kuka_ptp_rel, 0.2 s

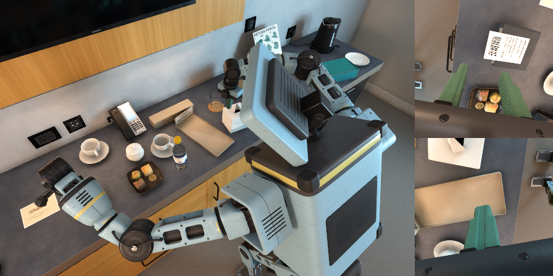R joints 136 17 -107 78 110 -83 -47, 567 -80 238, -1 0 -100, -97 -24 1, 0. L joints 83 66 -16 65 59 -111 -107, 485 662 250, 14 0 -99, 99 0 14, 42. Torso joints 398. Base. Camera -121 538 1082, 53 -37 -76, -58 -82 0

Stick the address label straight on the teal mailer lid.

R: PTP_REL {A1 0.15, A2 0.02, A3 0.08, A4 -0.14, A5 0.06, A6 -0.15, A7 -0.14}
L: PTP_REL {A1 -11.19, A2 3.23, A3 7.29, A4 6.09, A5 5.19, A6 5.83, A7 3.09}
SET_torso({t1 -1.4})
